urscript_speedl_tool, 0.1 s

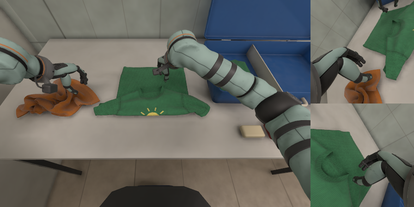R 34 398 395, 3 100 -2, -32 3 95, 29, tips 13 19 104, 18 60 105, 3 61 105. L -256 354 302, 0 100 0, -33 0 -94, 32, tips 13 -17 104, 18 -62 105, 3 -62 105. Base. Head 0 44. Camera 496, 0 84 55, 100 0 0

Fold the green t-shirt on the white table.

speedl(in_tool([0.010, 0.002, 0.009, 0.20, -0.13, -0.43]), a=5) # right
rq_move(177) # right
set_thumb([0.006, 0.052, -0.010]) # right
set_index([0.000, -0.029, -0.005]) # right
set_middle([0.000, -0.016, -0.005]) # right
speedl(in_tool([0.000, 0.000, 0.000, 0.00, 0.00, 0.00]), a=5) # left
rq_move(153) # left
set_thumb([0.000, 0.000, 0.000]) # left
set_index([0.000, 0.000, 0.000]) # left
set_middle([0.000, 0.000, 0.000]) # left
set_base([0.000, 0.000, 0.00])
set_head([0.00, 0.00])
